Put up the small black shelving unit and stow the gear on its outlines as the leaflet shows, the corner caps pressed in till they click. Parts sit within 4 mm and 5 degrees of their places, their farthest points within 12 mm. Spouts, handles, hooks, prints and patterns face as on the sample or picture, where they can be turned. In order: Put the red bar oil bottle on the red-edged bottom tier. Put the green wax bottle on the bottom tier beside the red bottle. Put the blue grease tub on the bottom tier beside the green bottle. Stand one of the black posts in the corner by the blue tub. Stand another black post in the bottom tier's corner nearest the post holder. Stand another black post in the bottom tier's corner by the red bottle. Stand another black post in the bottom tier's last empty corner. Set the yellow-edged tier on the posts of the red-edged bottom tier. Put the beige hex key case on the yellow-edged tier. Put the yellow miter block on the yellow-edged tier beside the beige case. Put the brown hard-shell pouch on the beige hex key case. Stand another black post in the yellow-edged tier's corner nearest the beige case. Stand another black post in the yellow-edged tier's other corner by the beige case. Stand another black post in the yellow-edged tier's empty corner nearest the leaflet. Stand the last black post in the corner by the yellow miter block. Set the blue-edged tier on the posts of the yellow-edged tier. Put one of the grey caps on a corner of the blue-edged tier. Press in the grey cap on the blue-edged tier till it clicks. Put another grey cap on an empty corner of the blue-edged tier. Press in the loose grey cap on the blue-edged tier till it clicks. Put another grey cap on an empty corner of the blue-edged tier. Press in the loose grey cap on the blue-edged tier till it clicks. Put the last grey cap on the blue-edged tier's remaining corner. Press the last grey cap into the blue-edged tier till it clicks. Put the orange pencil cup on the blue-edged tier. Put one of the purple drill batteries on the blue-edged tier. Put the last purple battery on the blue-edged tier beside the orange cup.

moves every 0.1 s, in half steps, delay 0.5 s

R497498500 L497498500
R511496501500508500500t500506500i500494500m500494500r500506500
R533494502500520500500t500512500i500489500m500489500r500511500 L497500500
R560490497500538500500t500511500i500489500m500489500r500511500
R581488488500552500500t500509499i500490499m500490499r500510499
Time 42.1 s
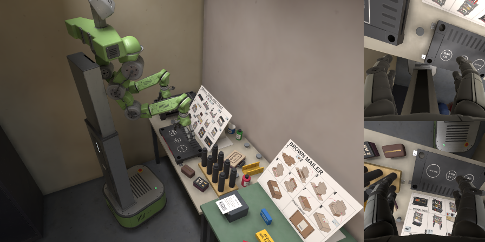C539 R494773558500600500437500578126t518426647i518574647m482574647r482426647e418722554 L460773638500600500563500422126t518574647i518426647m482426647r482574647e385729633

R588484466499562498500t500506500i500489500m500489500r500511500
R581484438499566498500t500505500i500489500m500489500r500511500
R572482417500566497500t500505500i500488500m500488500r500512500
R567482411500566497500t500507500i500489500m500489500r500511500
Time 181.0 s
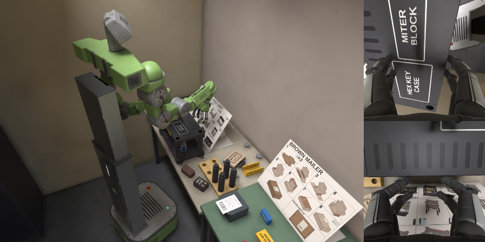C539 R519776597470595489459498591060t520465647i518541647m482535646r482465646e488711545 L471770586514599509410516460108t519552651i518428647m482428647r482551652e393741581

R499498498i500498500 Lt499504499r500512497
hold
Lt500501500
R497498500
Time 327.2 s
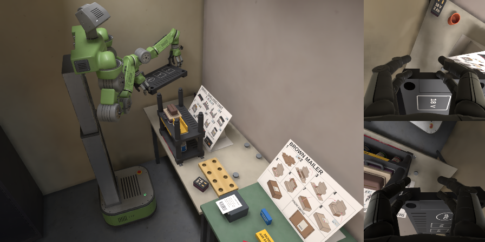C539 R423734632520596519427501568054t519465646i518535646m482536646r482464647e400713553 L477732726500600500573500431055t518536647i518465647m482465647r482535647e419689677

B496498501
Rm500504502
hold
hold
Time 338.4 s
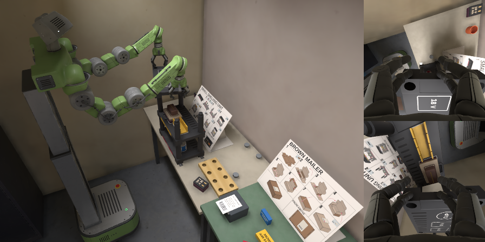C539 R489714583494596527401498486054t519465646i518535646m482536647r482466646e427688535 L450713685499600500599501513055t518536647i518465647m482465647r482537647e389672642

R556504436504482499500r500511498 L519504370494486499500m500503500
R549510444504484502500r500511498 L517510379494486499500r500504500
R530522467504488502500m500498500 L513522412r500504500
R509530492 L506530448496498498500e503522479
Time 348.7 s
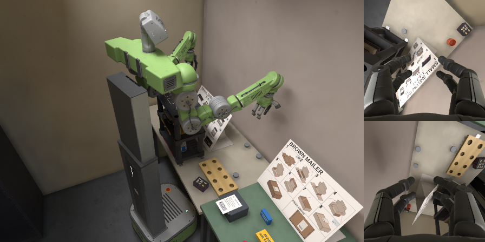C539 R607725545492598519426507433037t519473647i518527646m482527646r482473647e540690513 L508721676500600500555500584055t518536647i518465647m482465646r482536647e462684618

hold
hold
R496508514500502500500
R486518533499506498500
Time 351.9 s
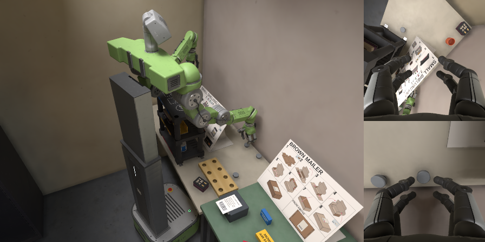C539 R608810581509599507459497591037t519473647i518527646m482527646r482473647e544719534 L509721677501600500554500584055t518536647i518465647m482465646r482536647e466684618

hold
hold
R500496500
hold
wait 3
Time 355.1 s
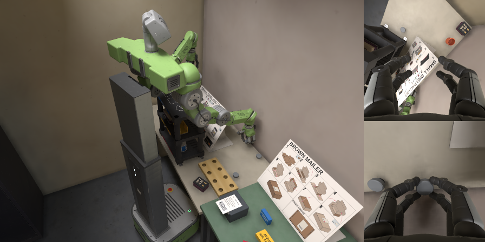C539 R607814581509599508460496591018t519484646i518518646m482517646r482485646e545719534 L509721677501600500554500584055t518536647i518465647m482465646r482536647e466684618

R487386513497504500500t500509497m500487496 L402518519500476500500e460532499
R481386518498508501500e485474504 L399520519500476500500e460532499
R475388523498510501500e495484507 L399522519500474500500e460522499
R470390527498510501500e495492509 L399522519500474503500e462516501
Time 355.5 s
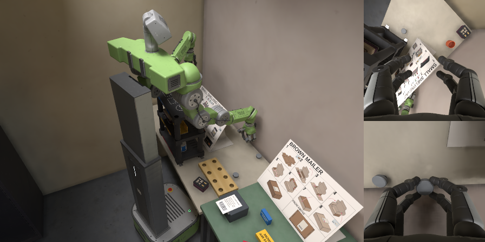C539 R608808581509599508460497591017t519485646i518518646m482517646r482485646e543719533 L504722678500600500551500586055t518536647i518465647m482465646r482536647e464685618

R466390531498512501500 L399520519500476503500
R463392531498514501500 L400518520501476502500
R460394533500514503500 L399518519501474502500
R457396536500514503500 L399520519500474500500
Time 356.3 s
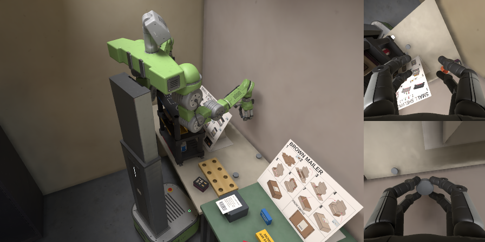C539 R598763590510599504472499596017t519485646i518518646m482517646r482485646e536710534 L464730688501600500518500598055t518536647i518465647m482465646r482536647e447694617

R449404539500518503500 L471504503
R451410538501516502500e490440532
R459426529501514502500e492458528
R470446520501510502500e495470522
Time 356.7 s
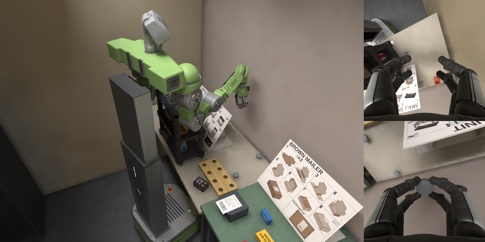C539 R589743598510599503482499598017t519485646i518518646m482517646r482485646e533699539 L444735692500600500501500600055t518536647i518465647m482465646r482536647e440697619

R483472511
R494490502500502500500
hold
hold
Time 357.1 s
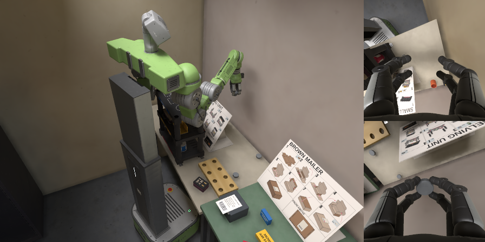C539 R579724607510599502494498600017t519485646i518518646m482517646r482485646e530686544 L439736693500600500497500600055t518536647i518465647m482465646r482536647e437698620

hold
hold
L501498494
R501500494 L503498495
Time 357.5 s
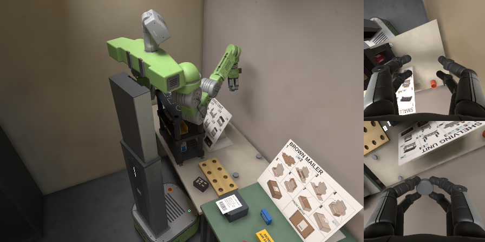C539 R576719609510599502498498600017t519485646i518518646m482517646r482485646e530682547 L439736693500600500497500600055t518536647i518465647m482465646r482536647e437698620

Ri501487495m501487495r501511496
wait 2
B498501500
B489503501
R497498497 B476506501
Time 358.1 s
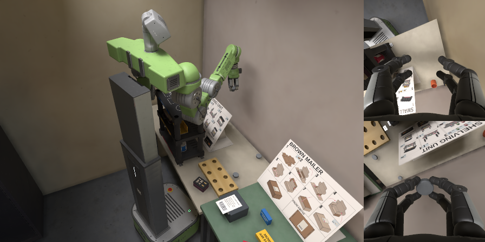C539 R576719609510599502498498600017t519485646i518518646m482517646r482485646e530682547 L440736693500600500497500600055t518536647i518465647m482465646r482536647e438698620

R492496494500500500500 B461509502
R485490489 B450512502
B442514503
B438515503
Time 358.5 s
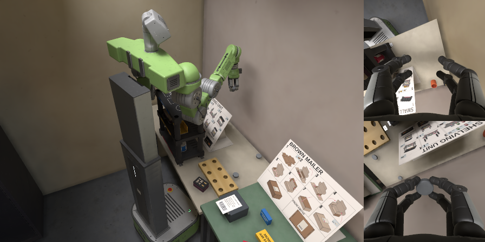C539 R576719609510600502498498600017t519485646i518518646m482516646r482485646e529682547 L439736693500600500497500600055t518536647i518465647m482465646r482536647e437698620

Rt499509496i501488496m501488496r501511496 B438515504
B443514503
Ri501488496m501488496r501511496 B452512503
Ri501487496m501487495r501511496 B463509502
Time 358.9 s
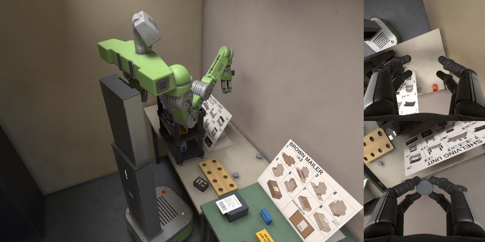C539 R561719602509600502497499600017t519485646i518518646m482516646r482485646e516682540 L423736686500600500496500600055t518536647i518465647m482465646r482536647e424698613

Ri501487495m501487495r501511496 B477505501
Ri501487495m501487495r501511496 B490502500
Ri501488495m501487495r501511496
Ri501488496m501488495r501511496
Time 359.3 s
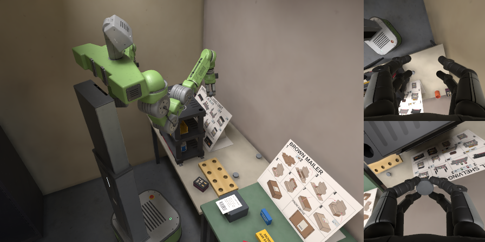C539 R535718592510599502496499600017t519485646i518518646m482517646r482485646e493682531 L398736674500600500495500600055t518536647i518465647m482465646r482536647e400698602

Ri501488496m501488495r501511496
Ri501488496m501488495r501511496
Ri501488496m501488496r501511496
Ri501488496m501488496r501511496
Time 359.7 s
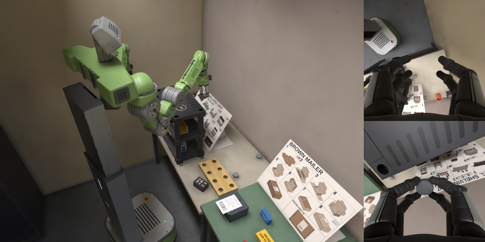C539 R527718588510599502496498600017t519485646i518518646m482517646r482485646e483682526 L389735670500600500495500600055t518536647i518465647m482465646r482536647e390698597

Ri501488496m501488496r501511496
Ri501488495m501487495r501511496
Ri501488495m501487495r501511496 L504498499
Ri501488495m501487495r501511496
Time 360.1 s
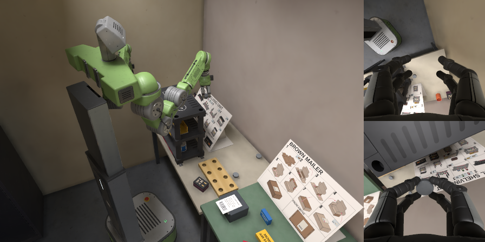C539 R529719589509600502496499600017t519485646i518518646m482517646r482485646e483682526 L391736671500600500495500600055t518536647i518465647m482465646r482536647e390698597

R487496503500504500500i501488496m501488496r501511496
R464492509500510500500i501488496m501488496r501511496e485500507
R438490523502518499500i501488496m501488496r501511496e476498515
R417490532503524500500i501488495m501487495r502511496e467498520
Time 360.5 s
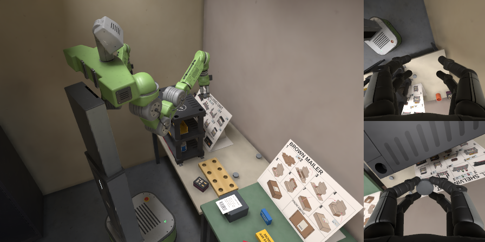C539 R528719589510600502496499600017t519485646i518518646m482517646r482485646e483682526 L390736670500600500495500600055t518536647i518465647m482465646r482536647e390698597

R405488539501530502500i502488495m502487495r502511496e462492523
R401490543501532502500i502488495m502487495r502511496e460492527
R401490543501532502500i502488496m502488496r502511496e460490530
R399490542501532502500t499509496i502488496m502488496r502511496e461490532
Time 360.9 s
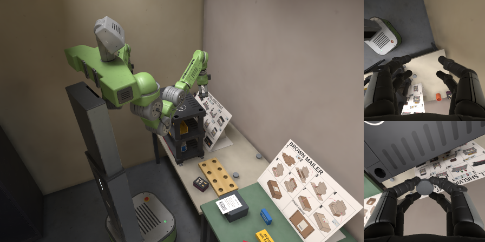C539 R524718591510600501501499600017t519485646i518518646m482517646r482485646e482681526 L391736670500600500495500600055t518536647i518465647m482465646r482536647e390698597

R398490540503534500500i502488496m502488496r502511496e460488533
R398490540503534500500i502488496m502487495r502511496e460486536
R398490540503534500500i502488496m502487495r502511496e459486539
R399490542503534500500i502488496m502487495r502511496e458480540 Le500502503
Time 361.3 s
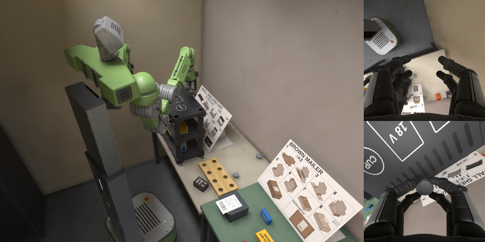C539 R505716600510600500522498598017t519485646i518518646m482517646r482485646e474680531 L390736670500600500495500600055t518536647i518465647m482465646r482536647e390698597

R398492540500534500500i502488496m502487495r502511496e456480541
R400494539500536500500i502488496m502487495r502511496e454482545
R400498533499538498500i502488496m502487495r502511496
R401502528499540498500i502488496m502487495r502511496e452482539
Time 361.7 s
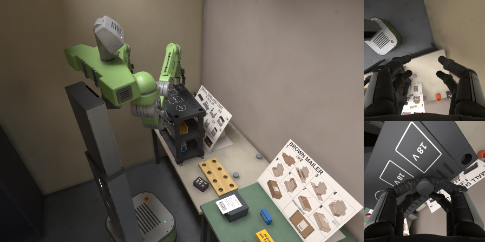C539 R484714609510600499544497590017t519485646i518518646m482517646r482485646e465678537 L390736670500600500495500600055t518536647i518465647m482465646r482536647e390698597

R423516517499532498500i502488496m502487495r502511496
R460532505i502488496m502487495r502511496
R490534498i502488496m502488496r502511496
R502526496501502502500i502488496m502488496r502511496
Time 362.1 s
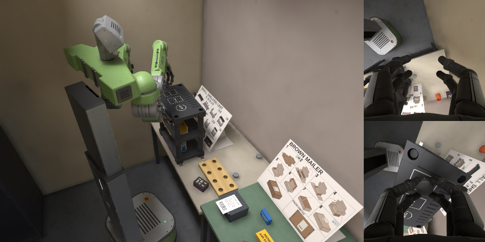C539 R464713618510599496565497576017t519485646i518518646m482517646r482485646e456674545 L390736670500600500495500600055t518536647i518465647m482465646r482536647e390698597

R505514496i502488496m502487495r502511496
R502506496i502488496m502487495r502511496
Ri502488496m502487495r502511496
Ri502488496m502487495r502511496
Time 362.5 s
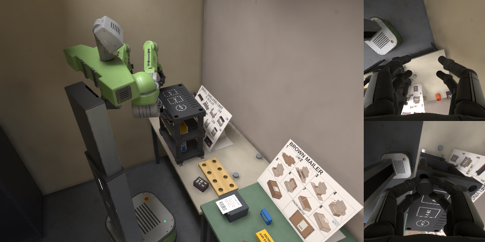C539 R451718622510599492577497563017t519485646i518518646m482517646r482485646e449672551 L390736670500600500495500600055t518536647i518465647m482465646r482536647e390698597

Ri502488496m502487495r502511496
Ri502488496m502487495r502511496
Ri502488496m502487495r502511496
Ri502488496m502487495r502511496
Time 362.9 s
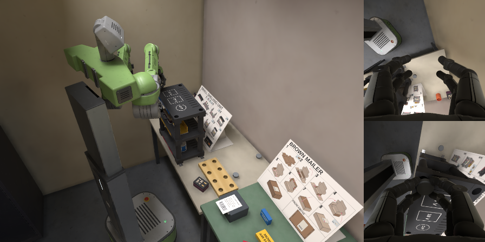C539 R451721622509599492578497563017t519485646i518518646m482517646r482485646e449675551 L391736670500600500495500600055t518536647i518465647m482465646r482536647e390698597

Ri502488496m502487495r502511496
R501498494i502488496m502487495r502511496
Ri502488496m502487495r502511496
Ri502488496m502487495r502511496
Ri502488496m502487495r502510496
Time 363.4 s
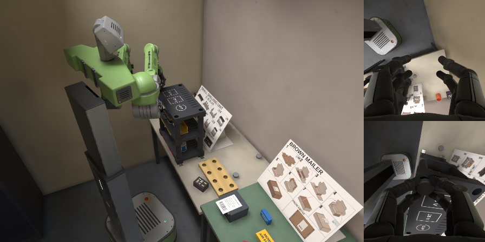C539 R451721622510599492578497563017t519485646i518518646m482517646r482485646e449676551 L390736670500600500495500600055t518536647i518465647m482465646r482536647e390698597

Ri502488496m502487495r502510496
R499500496i502488496m502487495r502511496
R496504495i502488496m502487495r502510496
R493510495i502488496m502487495r502510496
R496512495i502488496m502487495r502510496
R499510496i502488496m502488495r502510496
R499510496i502488496m502488495r502510496
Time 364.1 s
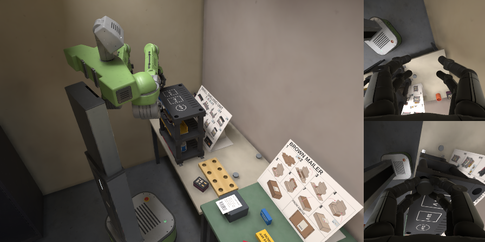C539 R451721622510599492578497563017t519485646i518518646m482517646r482485646e449676551 L390736670500600500495500600055t518536647i518465647m482465646r482536647e390698597

R499512496t499507497i501491497m501491497r501507497
Rt500502499i500497499m500497499r500502499
Rt500499500i500501500m500501500r500499500
Rt500499500i500501500m500501500r500499500
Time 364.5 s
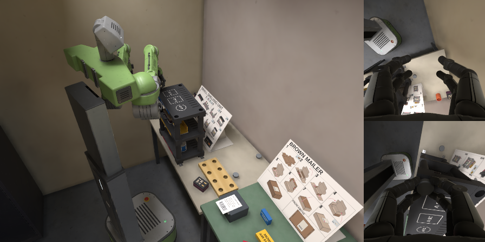C539 R450723622509599492578497563017t519485646i518518646m482517646r482485646e449677551 L390736670500600500495500600055t518536647i518465647m482465646r482536647e390698597

Rt500498500i500502500m500502500r500498500
Rt500498500i500502500m500502500r500498500
Rt500493500i500507500m500506500r500492500
Rt500490500i500511500m500509500r500490500
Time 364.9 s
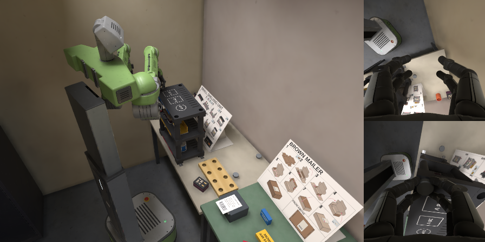C539 R450725622510599493578497563018t519484646i518518646m482517646r482484646e449679551 L390736670500600500495500600055t518536647i518465647m482465646r482536647e390698597

Rt500493500i500512500m500507500r500492500
Ri500505500m500503500
Ri500501501
hold
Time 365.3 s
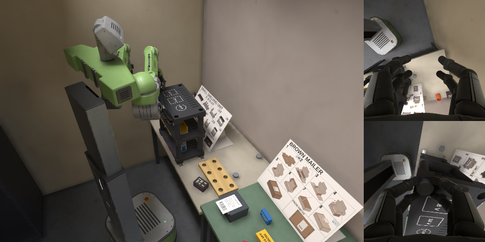C539 R450725622509599492578497563022t519482646i518520646m482520646r482482646e449679551 L390736670500600500495500600055t518536647i518465647m482465646r482536647e390698597

Ri500498501
hold
Ri500498501
R501498494503500503500
R503484495509500514500
R505472493514500520500t500502501i500496500m500497500r500503500
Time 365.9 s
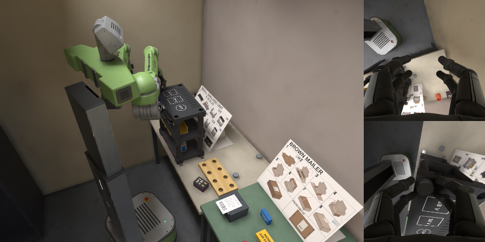C539 R450725622510599493578497563040t519473646i518530646m482527646r482473646e449679551 L390736670500600500495500600055t518536647i518465647m482465646r482536647e390698597

R505468493511500514500t500504500i500494499m500496500r500504500e515502487
R501476494i500494499m500496500r500504500e506498501
R500486497t499505500i500494500m500496500r500504500
R499492498i500495500m500496500r500504500
Rt500504500i500495500m500496500r500504500
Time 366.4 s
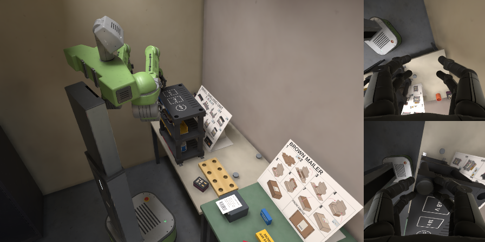C539 R451723622504600497578499563038t519473646i518528647m482527646r482473646e450679549 L390736670500600500495500600055t518536647i518465647m482465646r482536647e390698597

R499500496t500505500i500495500m500496500r500504500
R501502494t500505500i500495500m500496500r500504500
R501504494t500504500i500495500m500496500r500504500
R502504496t500505500i500495500m500496500r500504500
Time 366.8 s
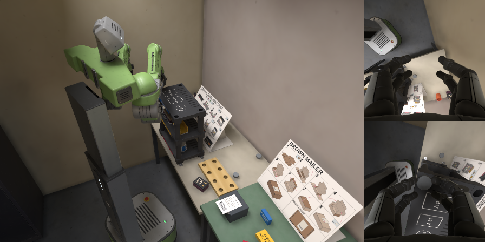C539 R451719622500600500578500563026t518479646i518521647m482522646r482477646e452679547 L391736670500600500495500600055t518536647i518465647m482465646r482536647e390698597

R500508497t500504500i500495500m500496500r500504500
R499512496t500504500i500495500m500496500r500504500
R499522493t500505500i500495500m500496500r500504500
R500540487i500495500m500496500r500504500
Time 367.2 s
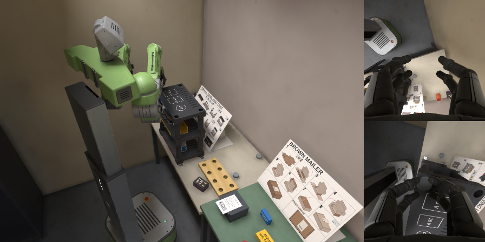C539 R451720622500600500578500563015t518485646i518515647m482518646r482482646e452680547 L390736670500600500495500600055t518536647i518465647m482465646r482536647e390698597

R500558482t500505500i500495500m500496500r500499500
R502560483t500506500m500500501r500499500
R503554487m500499500r500498500
R503502503500500500500m500499500
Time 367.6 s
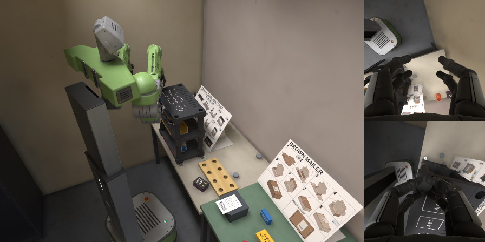C539 R451722622500600500578500563004t518489646i518509646m482513646r482487646e452681547 L390736670500600500495500600055t518536647i518465647m482465646r482536647e390698597

hold
Rt499504498i500496498m500494498r500505499
Rt500505497i500495497m500492497r500507498
Rt500505498
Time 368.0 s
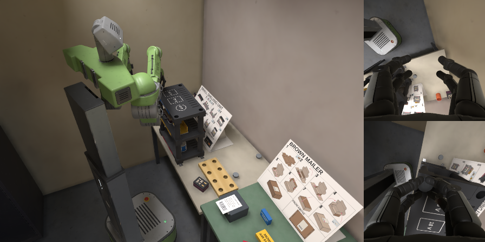C539 R450722621500600505578497563001t519492647i518510647m482514647r482487647e452684545 L390735670500600500495500600055t518536647i518465647m482465646r482536647e390698597

R499502493m500494498
R499490496t500506497i500492496m500491497r500508497
R500470497t500507497i500490496m500493497r500507497
R517456489t500505497i500492496m500496498r500504498
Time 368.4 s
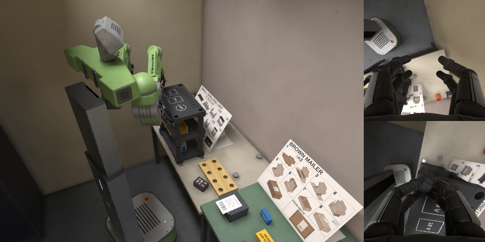C539 R451722622499600505578498563000t518494647i518507647m482513647r482487646e452684545 L391736671500600500495500600055t518536647i518465647m482465646r482536647e390698597

R552464472t500494500i500502499m500506501r500495501
R585480456t500482500i500515500m500516502r500484502
R602494447t500479500i500520501m500520502r500480502e546506467
R608498445497500500500t500484500e544510469
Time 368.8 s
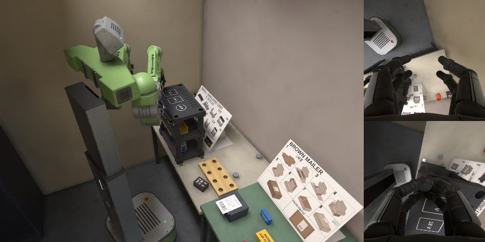C539 R451721622500600504578498563000t519496646i518507646m482506645r482493645e452683545 L390736670500600500495500600055t518536647i518465647m482465646r482536647e390698597

R607502448e544510472
R604502450e544508472
R604504450499502498500e544504472
R604504447
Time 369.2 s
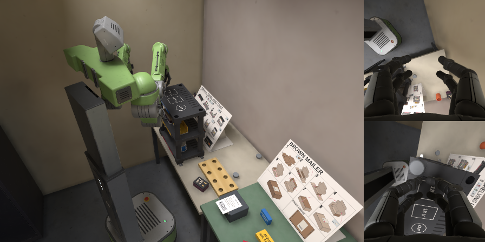C539 R463715616500600505578497562014t519484646i518514646m482515646r482484646e457679542 L390736670500600500495500600055t518536647i518465647m482465646r482536647e390698597

R606504446
R603506446
R604506447
R603510446
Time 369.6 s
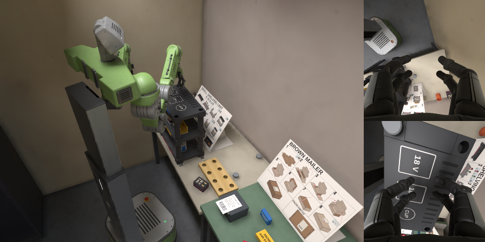C539 R484716606499600504578498563038t519473646i518527647m482527647r482473646e466682534 L391736670500600500495500600055t518536647i518465647m482465646r482536647e390698597

R602512444
R599516441
R597520441
R595526439499502498500e544510481
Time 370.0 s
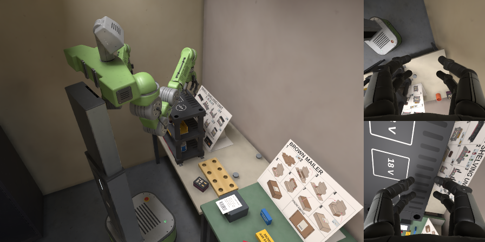C539 R506717595500600504578498562038t519473646i518527647m482527647r482473646e475682528 L390736670500600500495500600055t518536647i518465647m482465646r482536647e390698597

R593532436e542508478
R589538435499500498500
R583546431
R576554432
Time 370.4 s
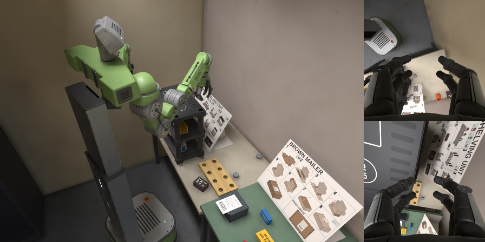C539 R527720584499600504578498562038t519473646i518527647m482527647r482473646e484685524 L390736670500600500495500600055t518536647i518465647m482465646r482536647e390698597

R569560430
R561568429
R552574428
R542582429499500498500
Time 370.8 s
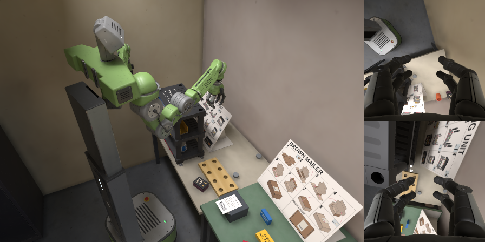C539 R546727572499600503579499562038t519473646i518527647m482527647r482473646e492687519 L390736670500600500495500600055t518536647i518465647m482465646r482536647e390698597

R534584428
R528588430499498498500
R526590431
R524592431
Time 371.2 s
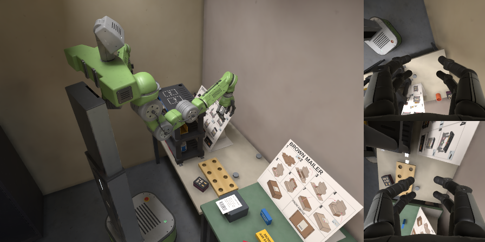C539 R560740558499600503579499562038t519473646i518527647m482527647r482473646e499696513 L390736670500600500495500600055t518536647i518465647m482465646r482536647e390698597

R524592431
R524590431
R524590431499500498500
R521592434
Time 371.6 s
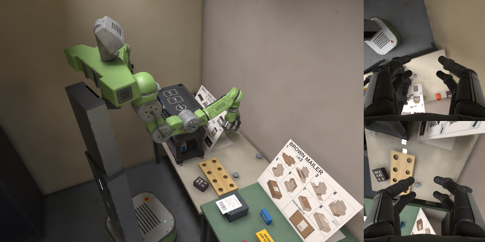C539 R567758543500600502578499562038t519473646i518527647m482527647r482473646e500707506 L390736670500600500495500600055t518536647i518465647m482465646r482536647e390698597

R516592435499500498500
R513592434496500498500
R510594437
R508586450
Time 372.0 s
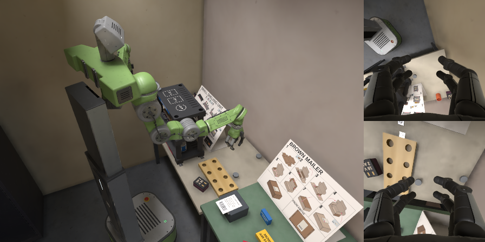C539 R572777530500600502578499562038t519473646i518527647m482527647r482473646e500716499 L391736670500600500495500600055t518536647i518465647m482465646r482536647e390698597

R503570469
R501550486
R499534496
R500518500
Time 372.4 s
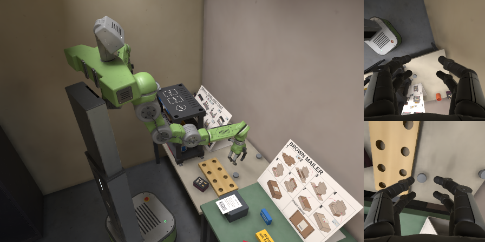C539 R575797516499600500578501563038t519473646i518527647m482527647r482473646e502721494 L391736670500600500495500600055t518536647i518465647m482465646r482536647e390698597

hold
hold
hold
hold
